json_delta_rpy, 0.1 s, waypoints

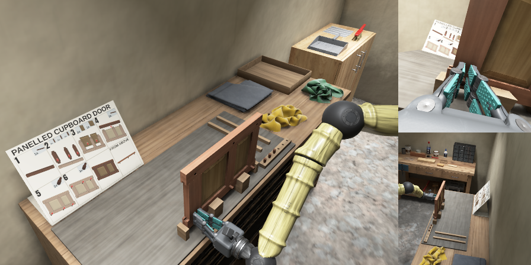R 907 224 89, 95 -33 0, -33 -95 0, 11. Base. Camera 680 794 918, 30 -73 -61, -93 -38 0

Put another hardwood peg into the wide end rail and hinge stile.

{"arm": {"position": {"x": 1.9, "y": -1.5, "z": 0.7}, "rotation": {"roll": -0.3, "pitch": 0.0, "yaw": 0.0}, "grip": 0.25}, "base": {"forward": -0.4, "left": 0.0, "turn_left": 0.0}}
